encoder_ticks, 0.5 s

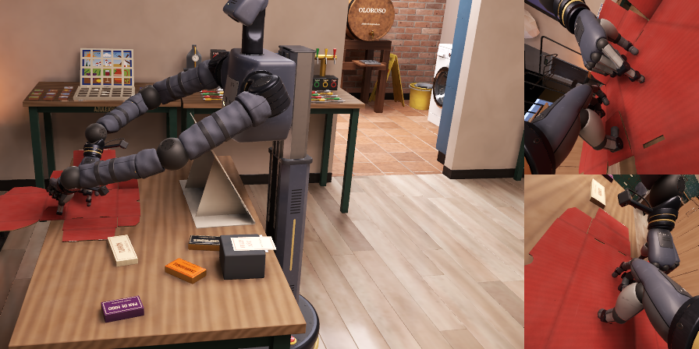R joints 60 34 -81 80 85 -44 -30, 564 -89 16, 0 0 -100, 39 92 0, 49, tips 14 4 123, 15 91 124, 6 44 74, -10 40 66, -21 39 59. L joints 60 4 -68 31 117 -47 -107, 675 -37 16, 36 -28 -89, 11 96 -26, 30, tips 16 -16 107, 16 -78 108, 6 -44 74, -10 -41 66, -21 -39 60. Torso joints 681. Base. Camera 678 1772 790, -34 -87 -35, -94 34 5
2734,2440,1121,2958,3019,1551,1704,49,14,4,123,15,91,124,6,44,74,-10,40,66,-21,39,59,2728,2097,1275,2406,3376,1512,827,30,16,-16,107,16,-78,108,6,-44,74,-10,-41,66,-21,-39,60,681,0,0,2048

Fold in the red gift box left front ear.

2717,2434,1120,2937,3028,1563,1678,34,14,7,124,15,90,124,6,44,74,-10,40,66,-22,39,59,2757,2212,1261,2521,3411,1466,867,30,16,-16,107,16,-78,108,6,-44,74,-10,-41,66,-21,-39,60,681,0,0,2048
